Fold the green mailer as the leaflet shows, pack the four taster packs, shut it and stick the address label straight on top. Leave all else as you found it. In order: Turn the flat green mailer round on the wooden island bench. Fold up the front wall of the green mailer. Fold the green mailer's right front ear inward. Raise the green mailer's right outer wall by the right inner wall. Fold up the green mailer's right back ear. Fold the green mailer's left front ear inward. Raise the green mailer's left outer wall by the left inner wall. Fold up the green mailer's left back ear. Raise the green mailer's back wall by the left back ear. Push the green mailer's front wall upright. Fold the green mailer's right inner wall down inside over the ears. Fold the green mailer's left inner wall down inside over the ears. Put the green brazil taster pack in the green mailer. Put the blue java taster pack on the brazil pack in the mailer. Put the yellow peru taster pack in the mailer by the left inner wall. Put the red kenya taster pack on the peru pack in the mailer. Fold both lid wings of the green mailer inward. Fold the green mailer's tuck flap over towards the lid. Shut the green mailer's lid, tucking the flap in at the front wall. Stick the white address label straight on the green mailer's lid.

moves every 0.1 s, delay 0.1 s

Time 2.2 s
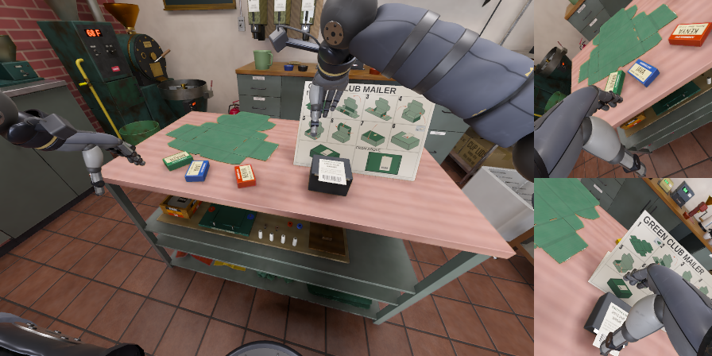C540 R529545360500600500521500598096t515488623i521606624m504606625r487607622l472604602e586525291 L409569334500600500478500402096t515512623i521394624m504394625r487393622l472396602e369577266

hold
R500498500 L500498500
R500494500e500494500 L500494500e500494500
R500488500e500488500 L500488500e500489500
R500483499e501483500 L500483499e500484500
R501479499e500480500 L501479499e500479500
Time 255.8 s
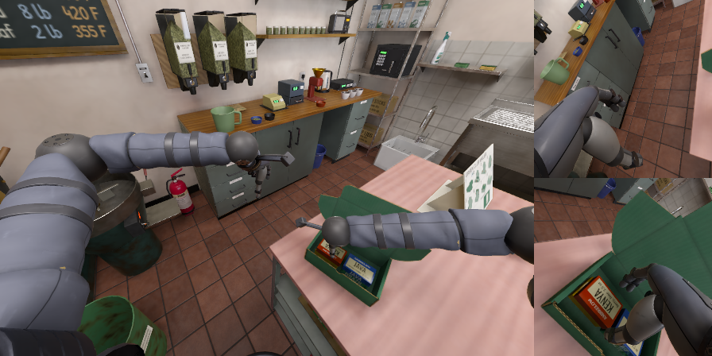C540 R559645332514599491544502590070t515504625i523589626m506589626r490540566l478539559e605559286 L495598359500600500478500402080t515500625i524406626m506406625r490459566l478461559e409546318

R497492489505486509500
R498493489505487508500
R498494491504489507500
R498496495502494505500
R499499498500498502500
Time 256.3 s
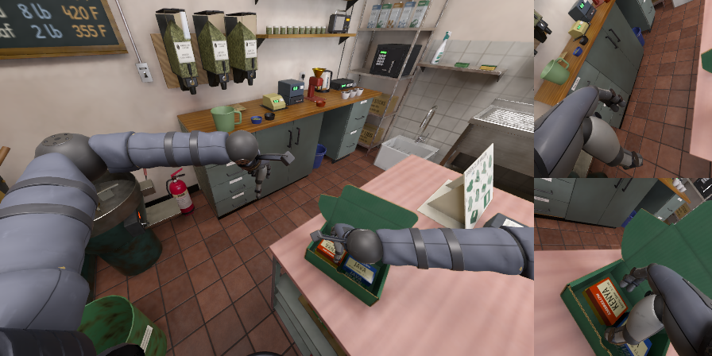C540 R557641327501600500522499598070t515504625i523589626m506589626r490540566l478539559e617557275 L495598359500600500478500402080t515500625i524406626m506406625r490459566l478461559e409547318

hold
hold
hold
hold
R500500501
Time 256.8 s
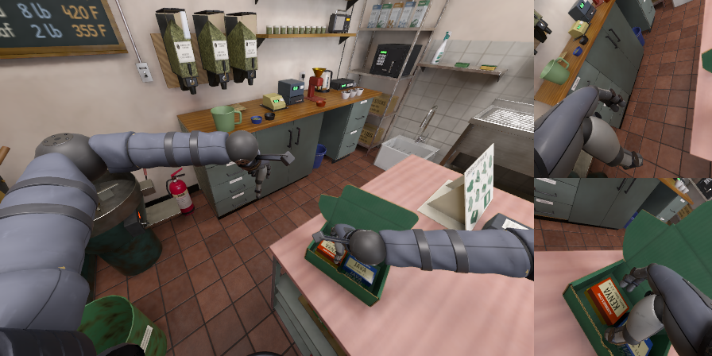C540 R557641327500600500521500598070t515504625i523589626m506589626r490540566l478539559e618557274 L495598359500600500478500402080t515500625i524406626m506406625r490459566l478461559e409547318

hold
R500500501
hold
hold
B500500499
B499500491
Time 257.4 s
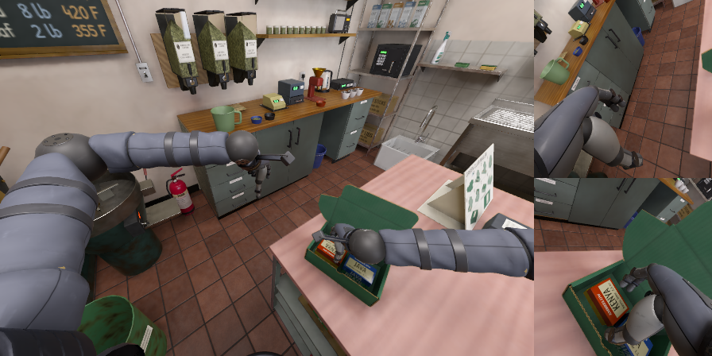C540 R557641327500600500521500598070t515504625i523589626m506589626r490540566l478539559e618557274 L495598359500600500478500402080t515500625i524406626m506406625r490459566l478461559e409547318

B498500476
R502500499 B496500459
L503499499 B495500446
B494500437
L502499499 B493500431
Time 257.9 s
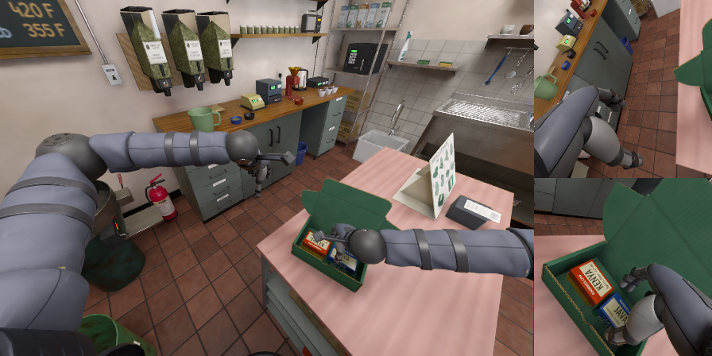C540 R557641327500600500522500598070t515504625i523589626m506589626r490540566l478539559e617557277 L495598359500600500478500402080t515500625i524406626m506406625r490459566l478461559e407547316

R500500499 B493500430
L500500499 B493500434
B494500442
B495500453
L498500500 B497500467
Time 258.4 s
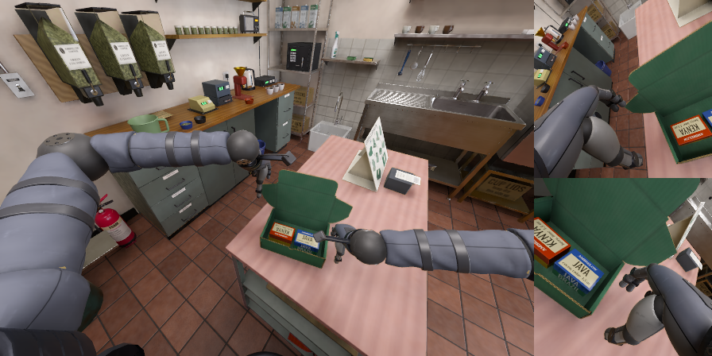C540 R557641327500600500521500598070t515504625i523589626m506589626r490540566l478539559e617557276 L495598359500600500478500402080t515500625i524406626m506406625r490459566l478461559e408547317

R498499501 B498500484
R497499502 L497500501
L497500501
R499500500
hold
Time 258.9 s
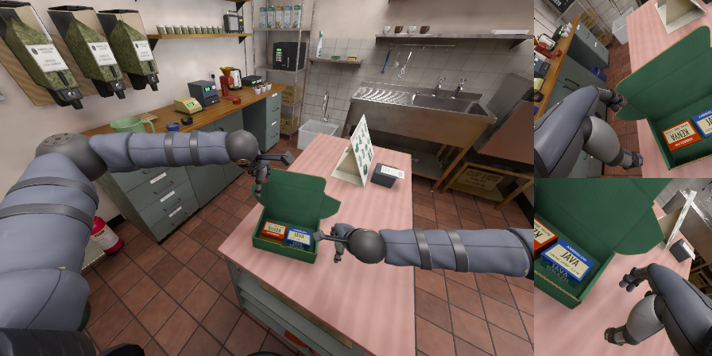C540 R557641327500600500521500598070t515504625i523589626m506589626r490540566l478539559e619557274 L495598359500600500478500402080t515500625i524406626m506406625r490459566l478461559e410547318

hold
hold
hold
R503489505501501504500m500498500 L493505509498500494500i500501500m500501500
R507478511502502508500t500508500i500492500m500490500 L487511518497500487500t500492500i500509500m500510500
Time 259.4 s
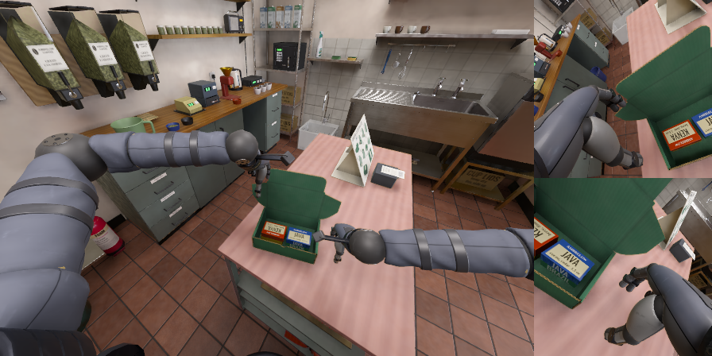C540 R557640327499600500521500598070t515504625i523589626m506589626r490540566l478539559e618557274 L495598359501600500478500403079t515500625i524406626m506406625r490459566l478461559e409547318

R511468516504502511500t500510500i500490500m500488500 L483515522496499483500t500490500i500511500m500512500
R513463519505502513500t500510500i500490500m500488500e518485474 L482515523496499482500t500491500i500510500m500512500
R515461522505503515500t500510500i500490500m500494500e515485475 L482515524496499482500t500491500i500511500m500512500
R515464522505503516500t500508500i500495500m500495500e513489477 L482516524497500482500t500492500i500511500m500505500
R515471522505503516500t500503499i500496499m500497499 L483516524497500482500t500491500i500505500m500506500
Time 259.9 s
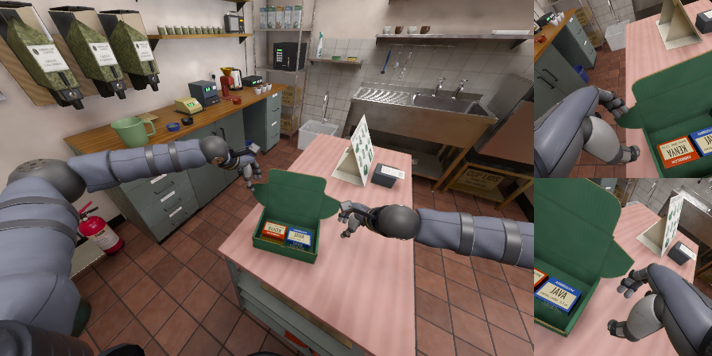C540 R562622338476597508526498596042t515518625i523575626m506575626r490540566l478539559e627550263 L487606371532595493479500402050t515488625i524422626m506423626r490459566l478461559e397556311

R515478523505503516500t500501499i500497499m500497499 L483515524496499482500t500500499i500501499m500502499
R515488522505503516500t500501500i500499500m500499500 L482517524496499482500t501491498i500507499m500509498r500500498l501499499
R515495522505503516500 L483516524496499482500t500499500i500501500m500501500r500501500l500500501
R515503522505503516500 L484516523496499483500t501489498i500505499m500504499r500500499l500500499
R515508523505503515500 L486514520497499485500t500500501i500498501m500498501r500500501l500500501
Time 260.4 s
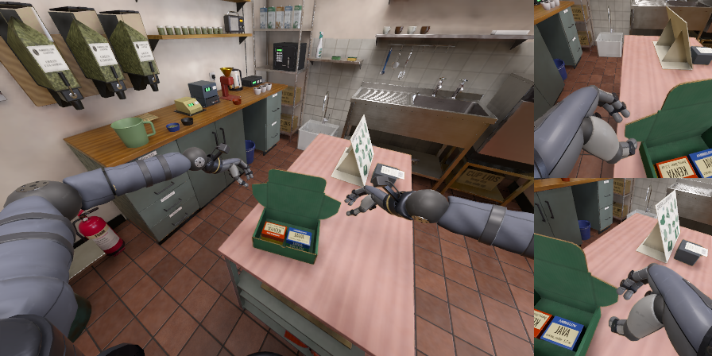C540 R569614350450584518532499595036t515521624i523572625m506572626r490540566l478539559e631552255 L479615384561578487480499402036t515479624i524429625m506429625r490460566l478461559e392566306

R514510521504503514500 L491508512499500491500
R512508518504503513500
R508505510503502508500
L501499499
hold
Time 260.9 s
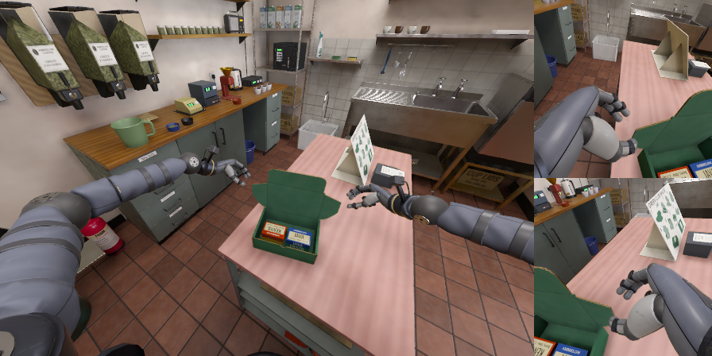C540 R574618359434571526536500593036t515521625i523573626m506572626r490540566l478539559e630557256 L476618388569571486480500402036t515479625i524427626m506428625r490460567l478461560e393573305

hold
hold
hold
R500499500
R499499500
hold
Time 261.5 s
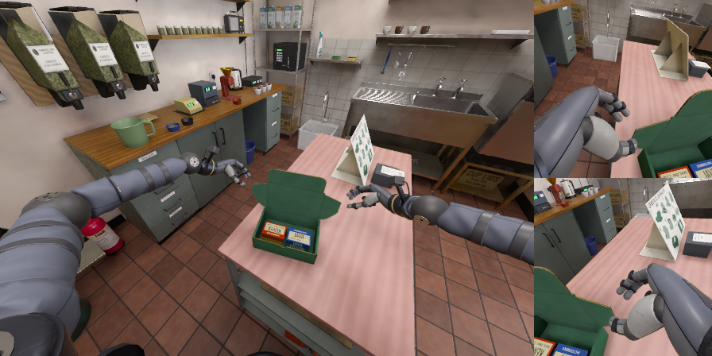C540 R574618359434571526536500593036t515521625i523573626m506572626r490540566l478539559e630557256 L476618388569571486480500402036t515479625i524427626m506428625r490460567l478461560e393573305

hold
hold
R494506502t500505500i500495500m500494500 L506506498t500493500i500508500m500505500
R489512504 L511512497
R486516506t500505500i500494500m500494500 L515516497t500494500i500508499m500505500
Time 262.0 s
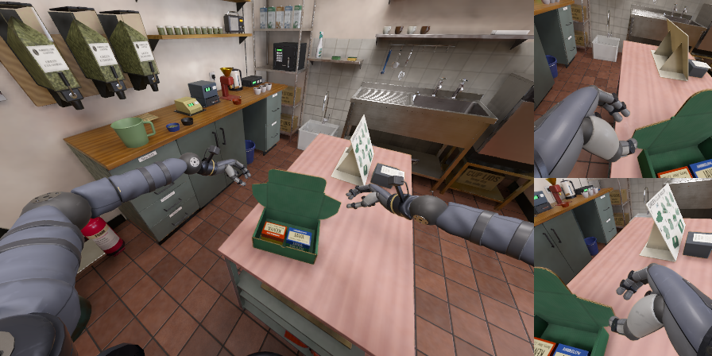C540 R573618360434571526536500593033t515522625i523571626m506571626r490540566l478539559e630559257 L477618388569571486480500402033t515478625i524429626m506429625r490460567l478461560e393573306

R485516507t500505500i500494500m500494500 L515517497t500494500i500508499m500505500
R485515506t500505500i500494500m500494500 L515517497t500495500m500505500
R487513505t500505500i500494500m500494500 L513513497t500494500i500505500m500505500
R492508503t500505500i500494500m500494500 L508507498t500494500i500505500m500505500
Rt500505500i500494500m500494500 Lt500494500i500505500m500505500
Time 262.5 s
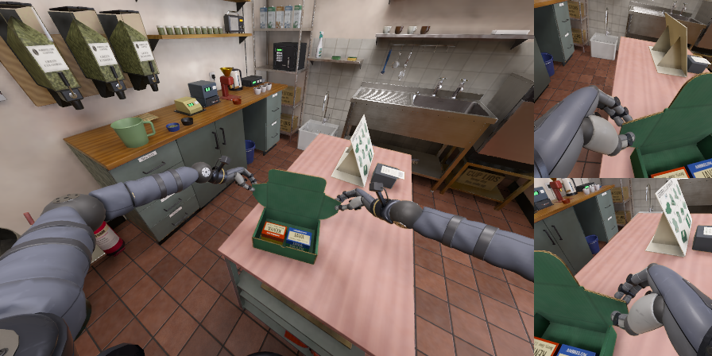C540 R565626363434571525536500593015t515531625i523562626m506560626r490540566l478539559e626567261 L484627386569571486480500402013t515468625i524441625m506438625r490460567l478461560e398576308

Rt500505500i500494500m500494500 Lt500494500i500505500m500505500
Rt500505500i500494500m500494500 L500500499t500494500i500505500m500505500
Rt500505499i500494499m500495499 Lt500494500m500505500
R499500499500501500500t500504500m500499499 L500500499500499500500t500497499i500502500
R497501496500505500500t501511497i499495498m499494497r500500499l501500499 L500501496500495500500t501486495i498506497m500504497r500500498l501500499e495487501
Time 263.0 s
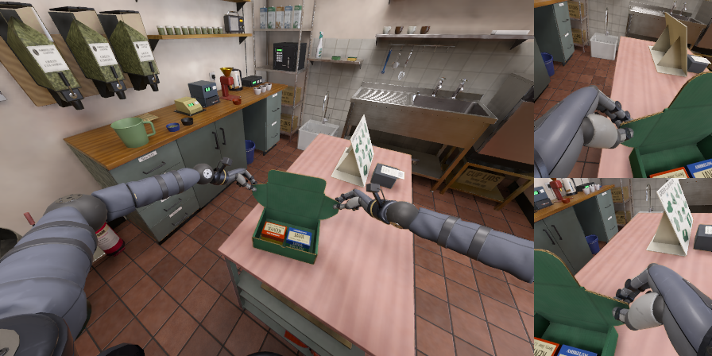C540 R565627363434571526536500593001t515537625i524552626m506553626r490540566l478539559e626568262 L485627386569571486480500402000t515461626i524447626m506445626r490460567l478461560e398577308

R495501493500509500500t502521491i498491496m499489494r500500497l501500497e502517492 L500502492500491501500t502476489i497511495m500509494r500500497l501500497e492482499
R494501491500511500500t503528486i496487494m499485491e501518491 L501502489500489500500t503469485i496515493m499513492
R493501493500511500500r500500497l501500497 L502502489499489500500t503472486r500500497l501500497
R492501494500511501500i497487494m499484491r500500497 L504502489499490500500r500500497
R491502494500511501500t506527488l501501498 L506501490500489499500r500500497l501499498
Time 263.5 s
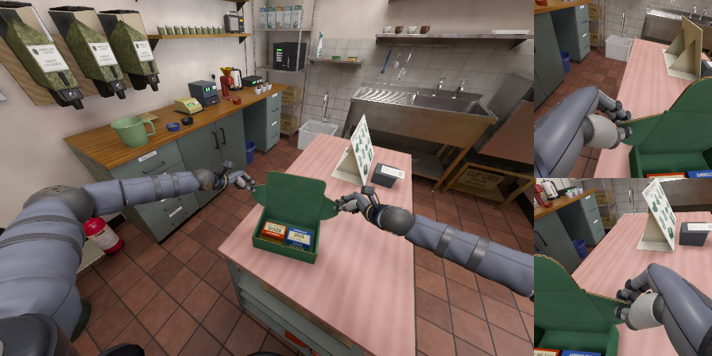C540 R563627360439571535550500587000t513539624i522551625m503552625r490540562l479539556e626575258 L485627383570571497496500400000t515458624i526448626m506445625r490460563l479461556e394570307

R488502493500513501500r500500497l500500498 L507502488500487499500t504472487r500500497l500500498
R483502492500516501500 L509502486500484500500
R480501492500517501500r500501497l500500498 L511502484500482500500t505472487r500499497l500500498
R478501492500517501500 L513502484500482499500
R478502493500518501500t503527487m498486493l500501498e479517520 L514502484500483499500t503472486m500511494r500499498l500499498
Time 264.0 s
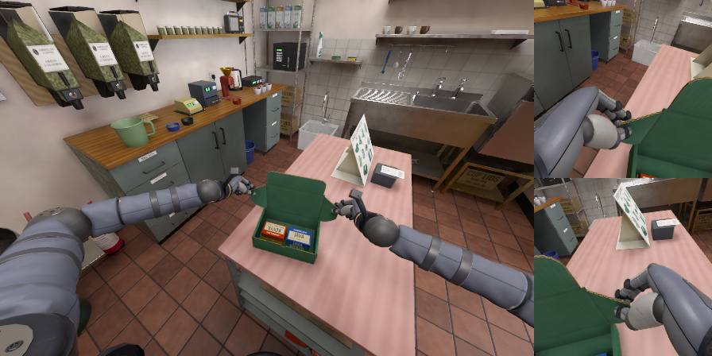C540 R561627357451571551572500569000t515539624i526551625m506551625r490540558l479539553e623584259 L485627378568572517523500403000t515459624i526447626m505446625r490460559l479461553e392581302

R479502494500518500500i494486494m499489494r499501499e476516523 L514502484500483499500
R478502496500517500500e472518524 L516502485500482499500m500508495r500499498l500499499
R477502498500517501500e467518526 L519502487499482500500
R477503500500517501500t501528487i497483492r500501499l500501499e464516527 L521502489499483500500
R476504502499517501500e461515526 L522502490500483500500t499471486m499507497r499499499l500499500
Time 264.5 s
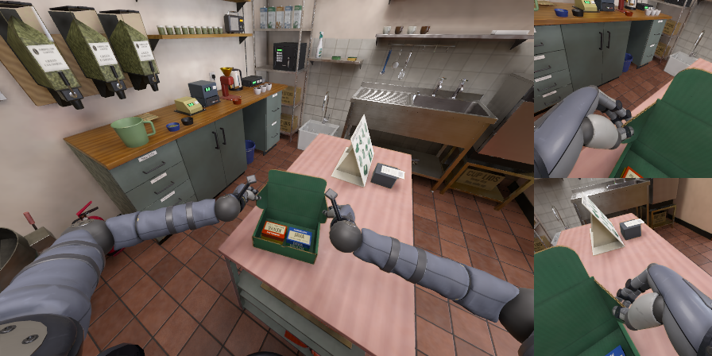C540 R553627354472570565592499540000t516539624i522554626m506550625r490542557l478540551e611593270 L490627372559571540556500417000t518459625i527445626m507448624r490458556l478459551e401592303

R475505500500516501500t500528487i497483493r500501499e461516521 L520504488501484499500
R475507496503514502500t500528487m499487493e463520513 L517507486501486497500
R478513489508509502500e474527497 L510513481505491494500
R481518482514503503500e485532482 L504518476509496491500t496470486m499506497
R484522480517498503500e494532473 L500522475512501489500e489524473
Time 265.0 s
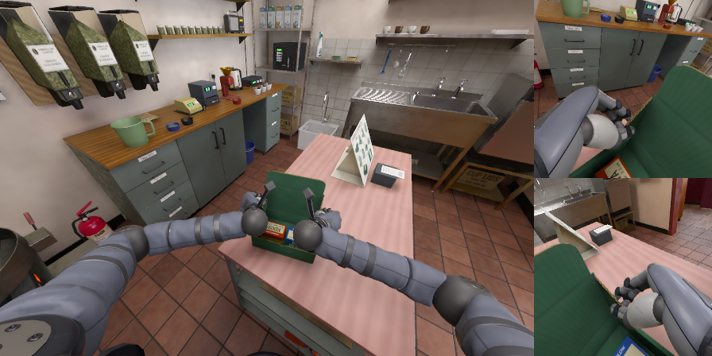C540 R546629351495566575600498508000t521539624i528556627m508551626r490543556l478541550e593603277 L494629367546565560579501438000t519460625i527443627m506448624r489457556l478458551e415602305

R486523481518496503500e497531469 L499524477513503488500e486527466
R488525483518494503500e498528467 L499525480513504488500e487525464
R491525485518493503500e500526464 L498525484512506489500t496471485e487521464
R495523487515490504500e502526455 L496522488510509490500e484517463
R499520490511488503500e502527445 L494519493508511492500e485520453
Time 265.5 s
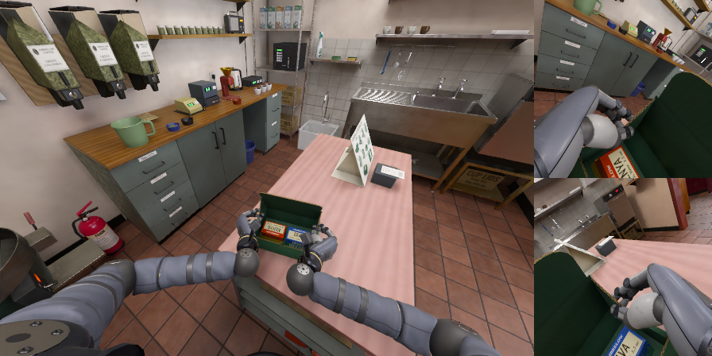C540 R544638342494537593600498507000t520539624i528555626m509553627r490543556l478541550e591619261 L491638357556536574580501440000t517459625i528443627m505446625r489457556l478458551e409615288

R500514493506489502500t500528487i492484493e501518457 L495513495504509495500e490516460
R497508497502493501500e501507480 Le495507481
hold
L503503502499503501500
hold
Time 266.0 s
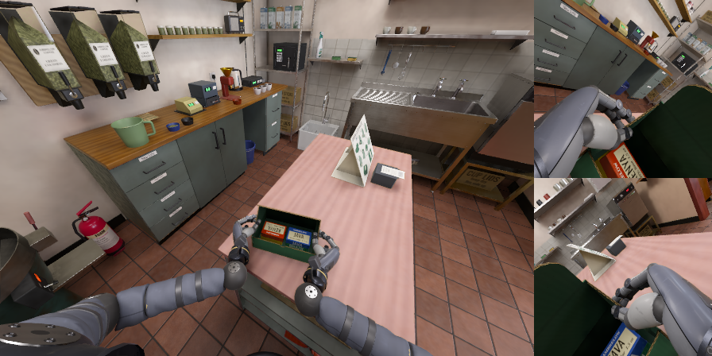C540 R545642339486525596599499515000t519539624i525554626m509554626r490543556l478541550e591626245 L489642355565525572574500433000t515460625i528445626m505445625r489457556l478458551e405621274

Rt502528487i496486494m496482490
Rt502524489i496488495m496484491
R497502500499498501500t501510496i498495498m499493497
R499501499499500500500t501499500i500500499m504500500e497503495
Rt501498500i500501500m503502500e496503495 Lt501471486i492518492
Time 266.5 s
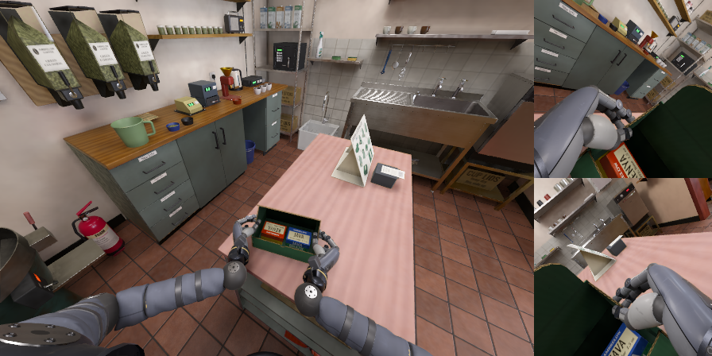C540 R545642339486524596599499515001t517539624i524555626m505554626r490543556l478541550e590627245 L489642355565524572574500433000t514460624i528445626m505445625r489457556l478458551e405621274

R498500500500499500500t501497500i500503500m501504500
Rt500496500i500503500m501504500
R500501500t499490500i500511499m501513499r500499504l501498502 Li493520491
R500503493498496500500t498483500i500517498m499519498l501498505e506500489
R499505483496492500500t498477500i499525498m499522498r500497504l500499504e512501476
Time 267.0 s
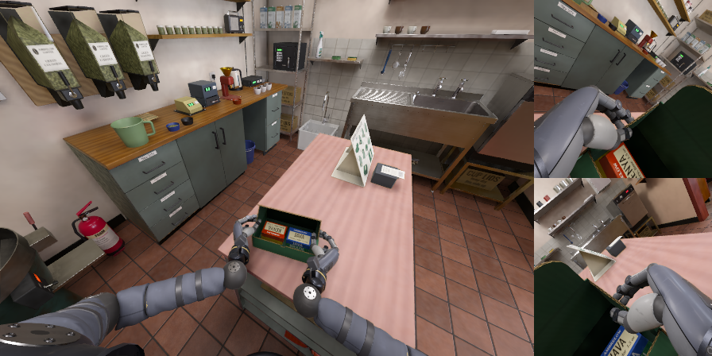C540 R544642338486524596599498514014t518532624i525561626m509561626r490542557l478541551e589628243 L489642355566524571574500432000t513460624i524445626m505445625r489457556l478458551e405621274

R502505475494489500500t498474500i499525500m498523500r500499505l500500506e518499466
R507503473492487499500t499473500i499522501m498523501r500499505e523495460
R516499476491486497500t499480499i499520499m499523500r500500504e528489461
R524494482490486496500t500487498i500513499m499515500e536480469
R524488489489487495500r500500501l501500501
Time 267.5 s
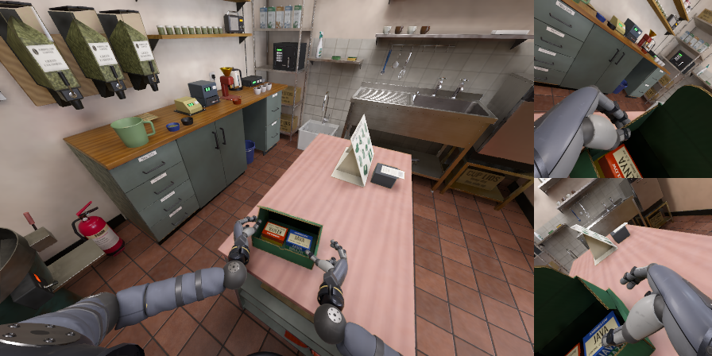C540 R547644327468536588594499534090t515494625i524598625m507599626r490540565l478539559e600626226 L490642355566524571573500432000t512459624i520446626m505446625r489457556l478458551e405621274

R519484494488487493500t500497499i500502500r500500501
R512481501488488492500
R508478506488489491500
R505476509488489490500
R504476510488489490500e517475526
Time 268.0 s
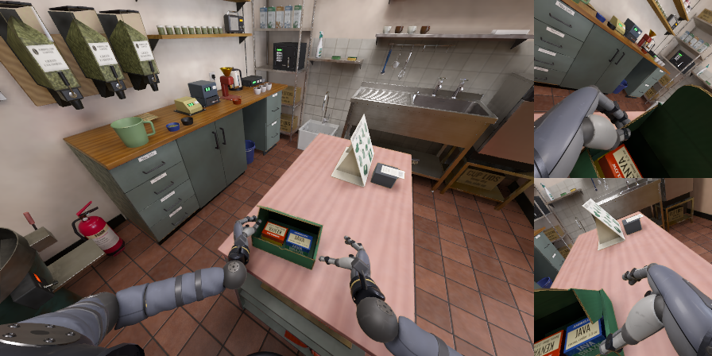C540 R555636324456558568583498555096t515488623i524606624m506606626r490540566l479539560e617611226 L490642355566524571573500432000t511459624i520446626m505446625r489457556l478458551e405621274

R503476511488489491500e514475528
R502475511488489491500e511477527
R502475511488489490500e507479528
R502476511488489490500e505479528
R502476511488489490500e503479529
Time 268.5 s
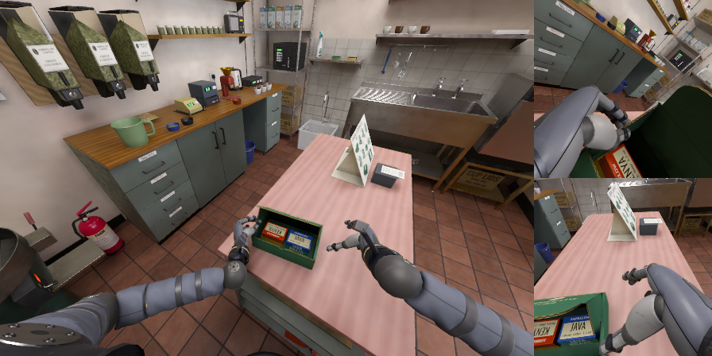C540 R557623328457579544569497572096t515488623i524606624m506606626r490540566l479539560e623599240 L490642355566524571573500432000t511459624i520446626m505446625r489457556l478458551e405621274

R501476511488489490500
R499476512488489490500
R497477514489489491500
R490480519489490490500e486480541
R481484523489491489500e478479548
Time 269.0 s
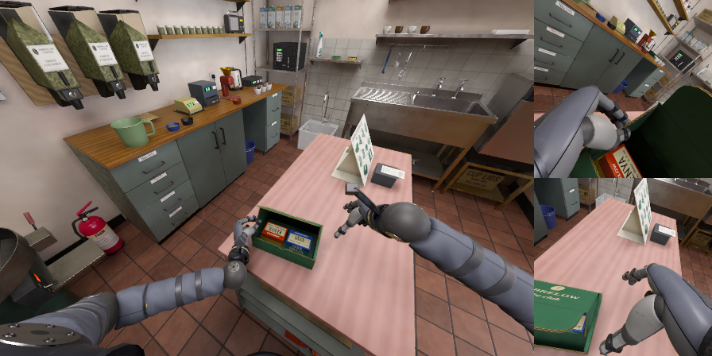C540 R557611334467593518553503585096t515488623i524606624m506606626r490540566l479539560e622588257 L490642355566524571573500432000t511459624i520446626m505446625r489457556l478458551e405621274

R470491528491494490500e468485551
R461499531494496492500e459491549
R456503533495497492500
R456504534496498492500
R456504533496498493500
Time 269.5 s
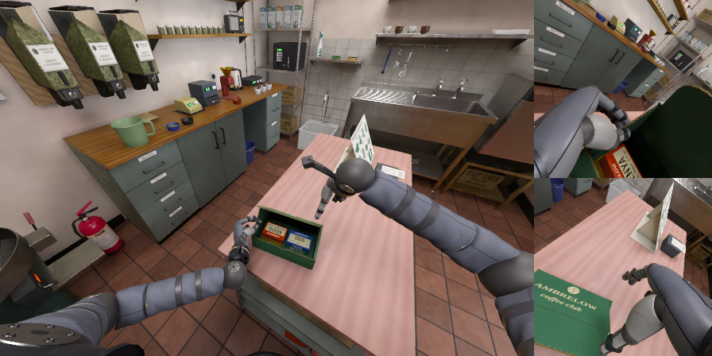C540 R541607348483599500544508589096t515488623i524606624m506606626r490540566l479539560e603581283 L490642355566524571573500432000t511459624i520446626m505446625r489457556l478458551e405621274

R456504532496498493500
R461504528497498494500
R469503523498499495500
R482502514
R494501506501500499500e492493504
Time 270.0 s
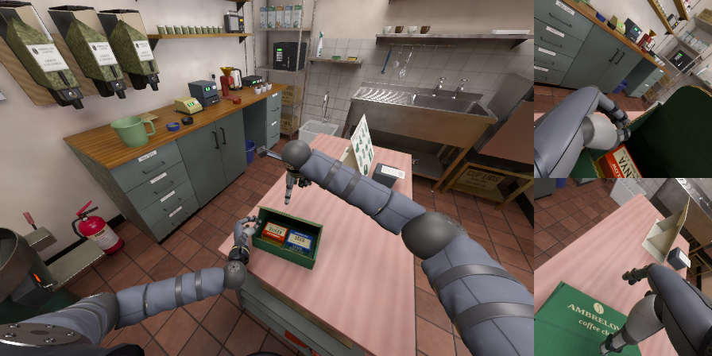C540 R520609363496600492542509590096t515488623i524606624m506606626r490540566l479539560e576575297 L490642355566524571573500431000t511459624i520446626m505446625r489457556l478458551e405621274

Re501496501
hold
R500500499
R490503498500503500500
R479508496500507501500
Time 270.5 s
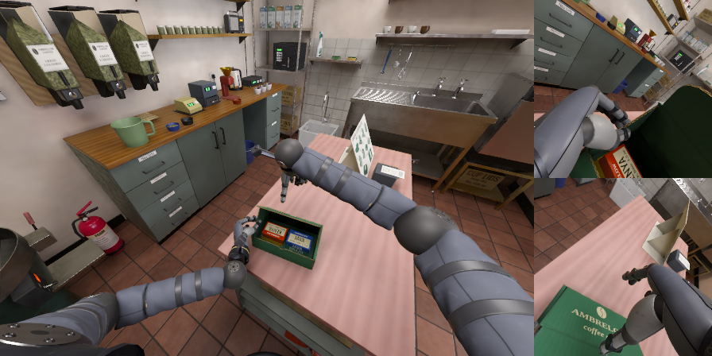C540 R518609365497600493542508590096t515488623i524606624m506606626r490540566l479539560e574574298 L490642355566524571573500432000t511459624i520446626m505446625r489457556l478458551e405621274

R475512492500507501500
R480514488500505500500e487504501
R486515486500503500500e494500501
R491515484e501502499 Lt503472487i500519492
R493517483500500500500
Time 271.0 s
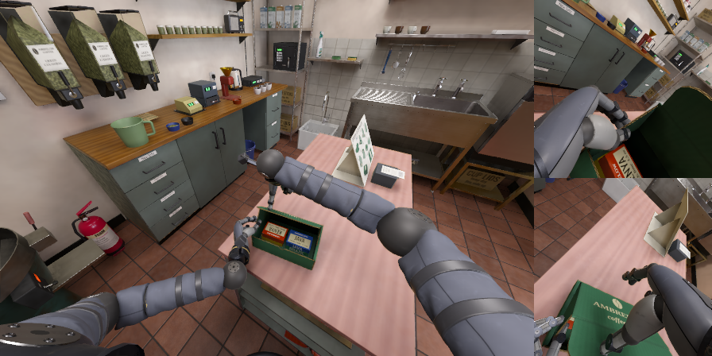C540 R508616360495600493551508586096t515488623i524606624m506606626r490540566l479539560e567576299 L490642355566525571573500431000t511459624i520446626m505446625r489457556l478458551e405621274

R494520485501500499500
R495522488502500498500 Lt506472487i501519491
R497523490503499497500
R502512495504499497500 Lt507471487i500516492
R508497501504500497500t498503501 Li498510495
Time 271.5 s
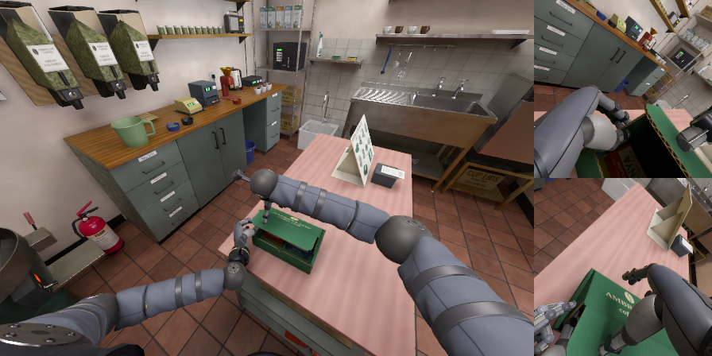C540 R505625353496600495551506586096t517485622i524606624m506606626r490540566l479539560e567581298 L490644354567526570573499431000t510461624i524448625m505448625r489457556l478458551e405621273

R513486504504500497500
R516481505504500497500t495503501
R516482505t494503500
R513483505503499498500e509488502 L499499500
R508488504
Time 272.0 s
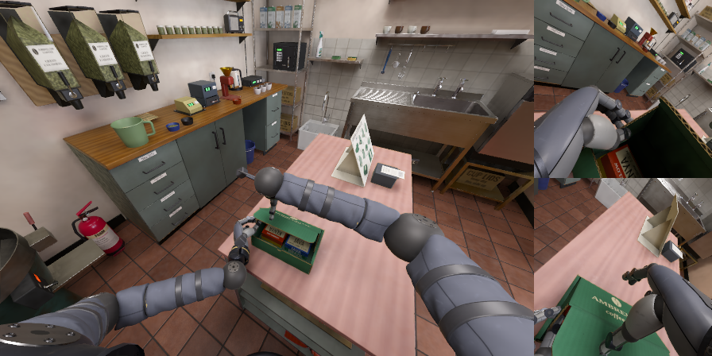C540 R511618355500600501551499586096t515488623i524606624m506606626r490540566l479539560e571578298 L490643355566526570573500432000t512459624i525446626m506447625r489457556l478458551e405621274

Rt501500501
Rt502499501
Rt502498500
R499500499500501500500 Lt504475489i497511496
R498502494500504500500 Lt502489497i499505499m500503499
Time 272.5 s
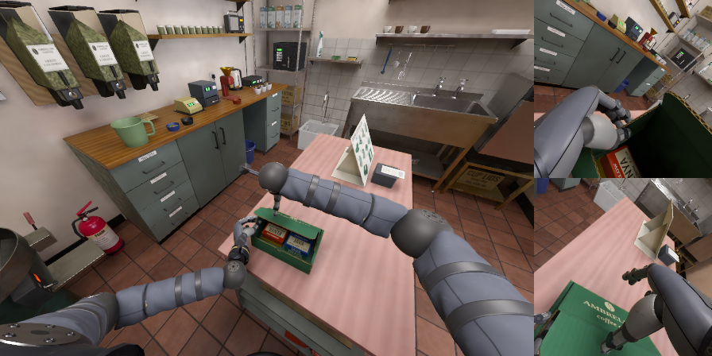C540 R513615356501600503551497586096t515489623i524606624m506606626r490540566l479539560e573576298 L490643355566526570573500431000t512459624i525446626m506447625r489457556l478458551e405621274

R497505489500508500500 L499500500500500500500t500501500i500499500m500499500e501503494
R498504491500508500500 Lt499502500i500498500m500498500e502504494
Lt499502499i500497499m500497500
R500501499 Lt500503499i500496499m500496500
Lt501511499i499491499m500490500r500500503l501502502
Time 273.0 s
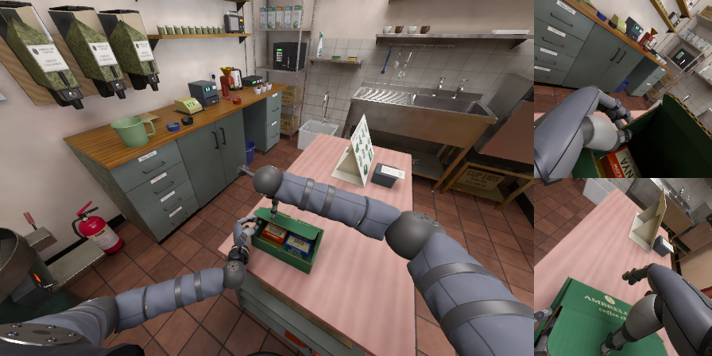C540 R512616353501600503559497581096t515488623i524606624m506606626r490540566l479539560e571577298 L489643355566526570573500432003t512462625i526444626m506444625r489457556l478458551e405622272

L496501497500505501500t502517500i499484500m500482500r500501504l501503503e490495495
L490502493499512502500t502522500i499478500m500477500r501502507l501502505e477489489
L486502490498516502500t502524500i499475500m500474500e470484485
L485502490498518502500t501526500i499475500m500474500r500500503l501500503e470482484
L482501493498518504500t501523499i499479499m500477500r500500502l500500502e470478489
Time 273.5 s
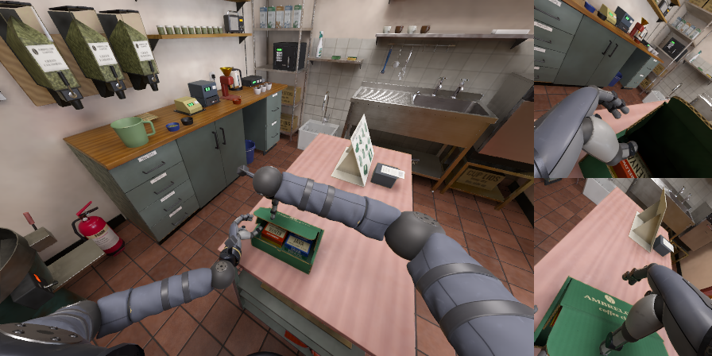C540 R512617353501600502559497581096t515488623i524606624m506606626r490540566l479539560e571577298 L486644352575529560562500422054t514487624i524418625m506417625r490459563l479461556e397618268

L478499497497517506500t500517498i499487499r500500502l500500502e469472496
L475496503497516508500l500500502e470466503
L472494508497515511500i500496499r500500502e473462508
R497507495501500499500 L477493511498515512500t500501500e480465512
R494517488 L485492512500515511500e487470516
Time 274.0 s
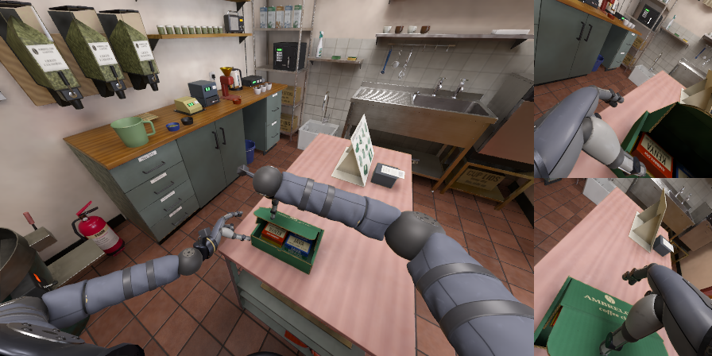C540 R512617353501600503559497581096t515488623i524606624m506606626r490540566l479539560e571577298 L475643351585542532535501406096t515512623i523396624m506394625r490459565l479461559e381602267

R492524484501500499500 L493493513501515510500e493473521
R491527484502500499500 L499494514502515510500e497473527
R492529485 L502495515504515510500e501471531
R493529487501500499500 L503495515504515510500e503470531
R494526488502500498500 L504495514504515510500
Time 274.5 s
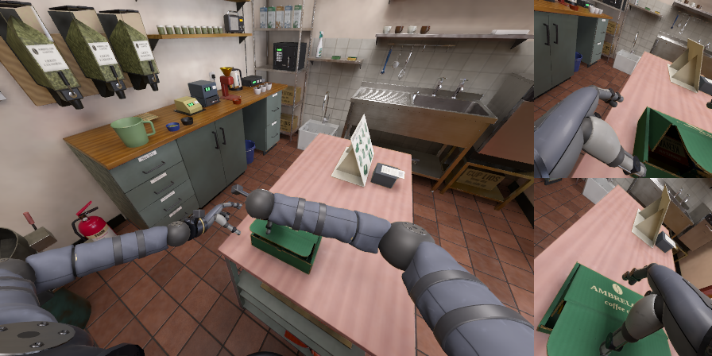C540 R508629345503600505559495581096t515487623i524606624m506606626r490540566l479539560e569585296 L471641357581557510507508401096t515512623i523394624m506394625r490459566l479461559e378586279

R495524490t500501500 L504495514504515509500
R498509496 L504494514504515509500
R503489505 L504494514504516510500
R507473512499500501500 L505494514504516510500
R509465516e507478508 L505495514504515510500
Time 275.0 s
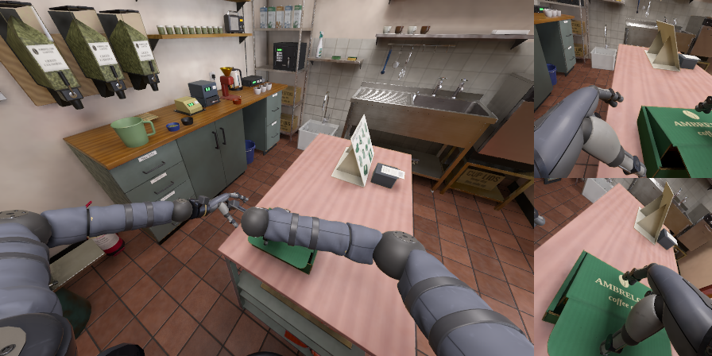C540 R507635342504600507558492581096t515487623i524606624m506606626r490540566l479539560e567589295 L473638364571570493476514404096t515512623i523394624m506394625r490459566l479461559e383571295

R512463518498500502500 L505495514504515511500
R514463519497500502500 L504495514504516510500
R515464514497500502500e512473505 L506495513504516509500
R513465508498500501500e513463506 L507497512505516509500
R509469498e513465504 L509497512506516508500
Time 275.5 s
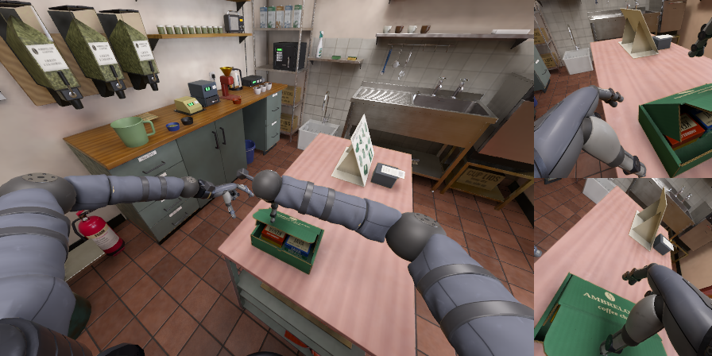C540 R513616351501600502559498581096t515488623i524606624m506606626r490540566l479539560e572576298 L474636371552583480447514416096t515512623i523394624m506394625r490459566l479461559e393561307

R503475488501500499500e510471502 L511499511506516507500
R500484487e505482501 L513501509506516506500
Re500492501 L515502507507516505500
R500500499500500500500 L516504507507516503500
L518506506507517502500
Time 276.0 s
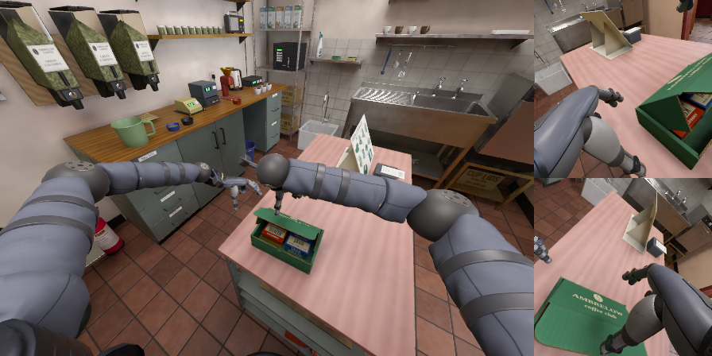C540 R515605348502600503559497581096t515488623i524606624m506606626r490540566l479539560e576564300 L480636376535591477423514438096t515512623i523394624m506394625r490459566l479461559e405560316

R500500500 L519507505508517501500
L520507504508517500500
L520507504508517500500
L520507504508517500500
L520507504508516500500
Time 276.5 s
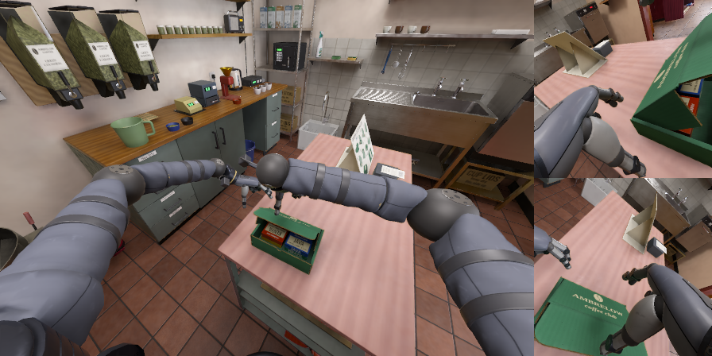C540 R515605348502600503558497581096t515488623i524606624m506606626r490540566l479539560e576563300 L489640379526595480407519468096t515512623i523394624m506394625r490459566l479461559e419567321

L520508504508516500500
L519507504508516501500
L517507503507515501500
L512504502505510500500
L505502501502504500500
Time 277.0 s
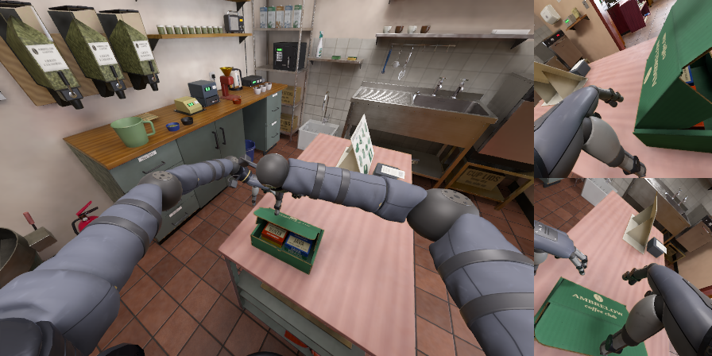C540 R515605348502600503558497581096t515488623i524606624m506606626r490540566l479539560e576563300 L499644382520597487402521500096t515512623i523394624m506394625r490459566l479461559e438574324

hold
hold
hold
hold
hold
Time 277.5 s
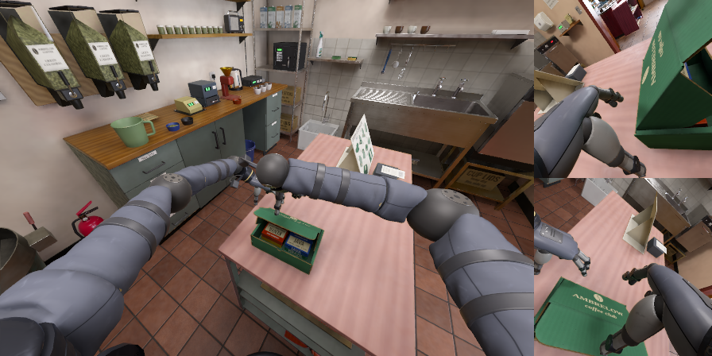C540 R515605348502600503558497581096t515488623i524606624m506606626r490540566l479539560e576563300 L501645382520597488402521504096t515512623i523394624m506394625r490459566l479461559e441575324

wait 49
Rt500498500i500503499m500501499
Rt500491496i499511494m500507496r500500508l500499504
Rt500483491i498519488m499512492r497518537l499502523
Rt502481488i498519487m498519487r496557547l495530543
Rt499486489i498514488m498513490r496583527l490572529
